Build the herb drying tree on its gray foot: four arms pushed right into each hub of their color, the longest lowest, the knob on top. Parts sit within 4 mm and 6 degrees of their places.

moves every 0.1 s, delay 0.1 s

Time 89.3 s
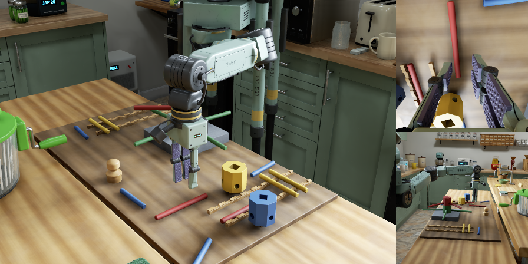C525 R499636475500600501440499580031e543583553

R499507498499499500500
R499502500
R500500500
hold
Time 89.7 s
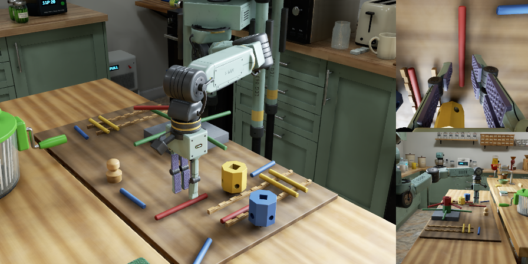C525 R498640473500600500437500578031e541585552

R500501500
R500507500
R500513500
R500517499
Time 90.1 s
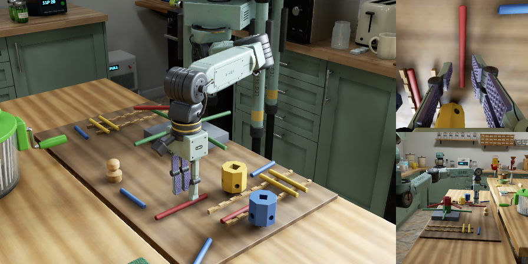C525 R499642473500600500437500578031e542585552

R500515499500500500491
R500511500
R500506500
hold
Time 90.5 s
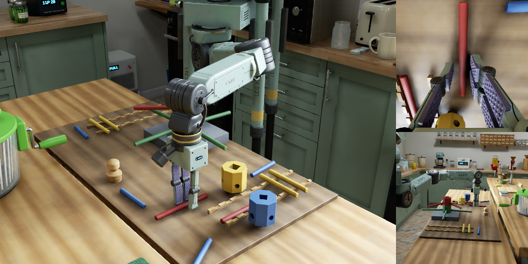C525 R499647473500600500437500578023e543588552

R500501500
R500500500500500500484
hold
hold
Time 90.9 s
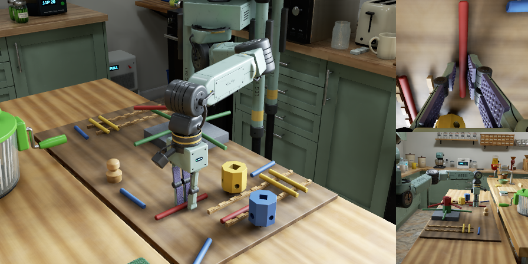C525 R499648473500600500437500578012e543588552

hold
hold
hold
hold
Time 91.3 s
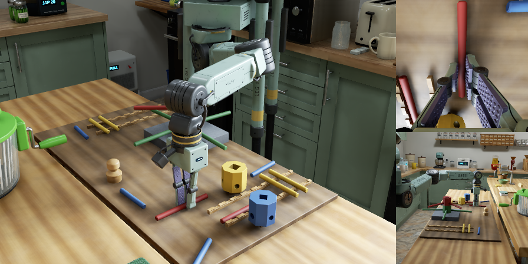C525 R499648473500600500437500578011e543588552

hold
R500490501
R500480504
R498475518500496500500
R497477534500491500500
